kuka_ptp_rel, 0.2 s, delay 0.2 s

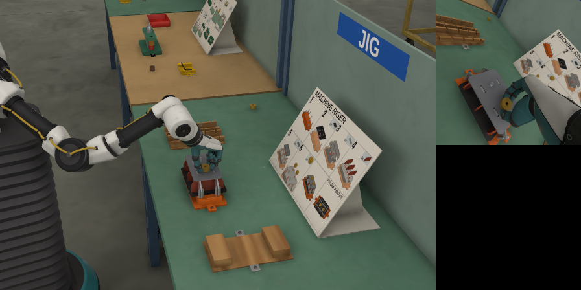R joints 44 45 75 55 -85 -24, 564 -511 99, 1 1 -100, 96 27 1, 22, tips 15 28 124, 24 65 125, 6 64 125, -10 40 63, -21 39 56. Torso joints 305. Base. Camera -1 -1754 960, 38 78 -50, 90 -43 1

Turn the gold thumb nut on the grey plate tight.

PTP_REL {A1 -2.31, A2 -0.85, A3 3.56, A4 -6.68, A5 1.20, A6 11.51}
GRIP(6.3)
SET_index({index_x -0.5, index_y -1.3, index_z 0.0})
SET_ring({ring_x 0.2, ring_y 0.8, ring_z -2.5})
SET_little({little_x -0.6, little_y 0.1, little_z -1.4})
